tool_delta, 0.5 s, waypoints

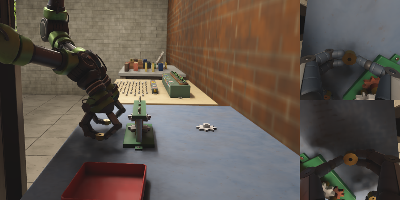R -149 301 922, 0 100 -1, -95 0 33, 22, tips 0 -20 129, 12 19 130, -12 19 130. L -154 300 1101, 0 100 0, 92 0 40, 22, tips 0 20 128, 12 -20 130, -12 -19 130. Base. Camera 320, 0 18 98, 100 -2 0

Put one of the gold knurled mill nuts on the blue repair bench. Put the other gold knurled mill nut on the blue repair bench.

R499501515500500502485t500507497i500494498m500492495 L500499514500500500485t500494498i500507496m500506497 B500500500
